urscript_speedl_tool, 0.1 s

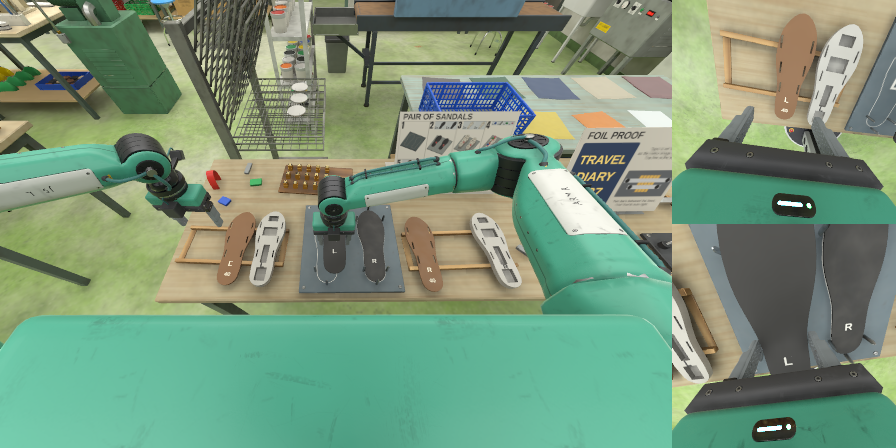R -4 602 331, 1 100 -1, 100 -1 1, 70. L -357 493 329, 0 100 -1, 100 0 -4, 86. Base. Head 0 57. Camera 1504, 0 84 55, 100 0 0

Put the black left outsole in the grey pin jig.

speedl(in_tool([0.008, -0.071, 0.102, 0.00, 0.00, 0.00]), a=5) # right
rq_move(107) # right
speedl(in_tool([0.000, 0.000, 0.000, 0.00, 0.00, 0.00]), a=5) # left
rq_move(56) # left
set_base([0.000, 0.000, 0.00])
set_head([0.00, 0.00])
